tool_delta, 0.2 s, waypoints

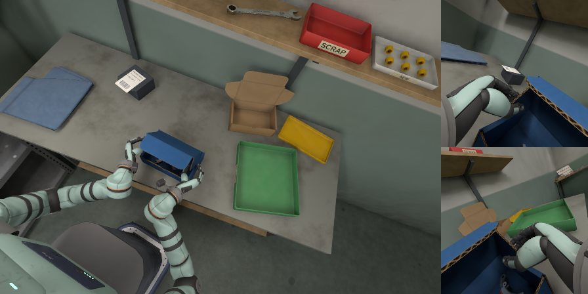R 11 797 274, 4 31 95, 100 0 -4, 21, tips 13 23 104, 18 57 105, 3 56 105. L -168 795 367, 70 30 65, 68 0 -74, 0, tips 14 -34 104, 20 -44 105, 4 -44 106. Base. Camera 1757, 13 90 41, 99 -15 0

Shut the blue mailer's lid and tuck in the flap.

R499497474503499499529t500483500i500516500m500516500 L497502503498498500500t504476488i496515492m500514492 B500500500
